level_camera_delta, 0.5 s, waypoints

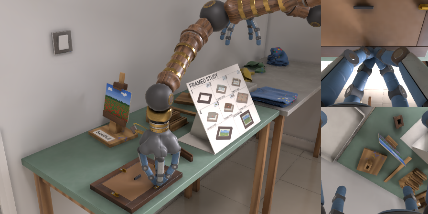R 414 301 1715, 0 100 0, -71 0 -70, 195, tips 0 -110 179, 109 0 179, 0 109 179, -109 0 179. L -4 609 901, 0 100 0, -9 0 100, 0, tips 0 9 179, 10 -2 181, 0 -8 180, -11 3 179. Base. Camera 1433, 0 37 93, 100 0 0

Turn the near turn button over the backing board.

R500500501t500500500m500500500r500500500 L497512505500480500500t500492497i486502495m499512496r510497495 B500500500
